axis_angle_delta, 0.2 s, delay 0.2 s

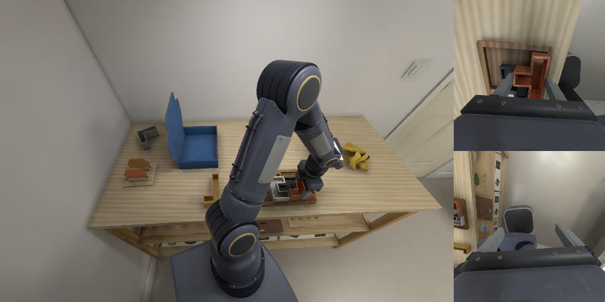R 398 -200 1263, 0 0 -100, 0 -100 0, 110. L 407 289 920, 0 0 -100, -31 -95 0, 66. Base. Head 69 50. Camera 0 72 1569, 23 60 -77, 93 -36 0

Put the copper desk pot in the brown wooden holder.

right position: 0.0 0.0 0.0
left position: 0.0 0.0 -0.8; gripper: 5.5
base: 0.0 0.0 0.0
